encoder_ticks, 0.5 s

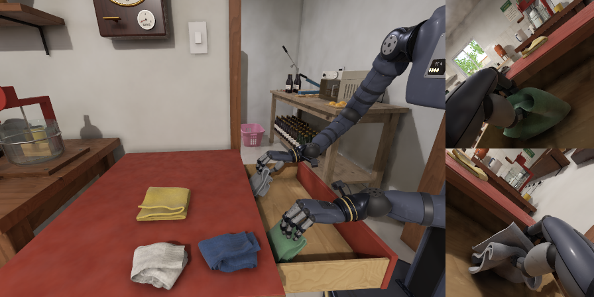R joints 3 34 -40 92 -63 -33 101, 545 -220 759, 63 1 -77, 77 2 63, 9, tips 15 36 124, 22 60 126, 4 60 125, -13 54 121, -27 55 109. L joints -1 12 -33 90 -66 -33 83, 544 113 760, 63 1 -78, -78 -1 -63, 8, tips 14 -35 125, 21 -57 126, 4 -59 126, -12 -56 122, -28 -52 109. Torso joints 734. Base. Camera 720 548 1161, -1 -94 -35, -100 2 -3
2077,2432,1594,3090,1328,1675,3192,9,15,36,124,22,60,126,4,60,125,-13,54,121,-27,55,109,2036,2187,1674,3067,1291,1670,2991,8,14,-35,125,21,-57,126,4,-59,126,-12,-56,122,-28,-52,109,734,0,0,2048

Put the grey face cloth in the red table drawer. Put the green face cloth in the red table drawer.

2065,2447,1592,3115,1364,1666,3164,0,17,55,117,20,47,121,4,54,123,-12,53,120,-27,55,109,2028,2190,1669,3076,1339,1659,2950,0,17,-58,116,20,-43,121,5,-51,123,-12,-53,121,-28,-51,109,734,0,0,2048
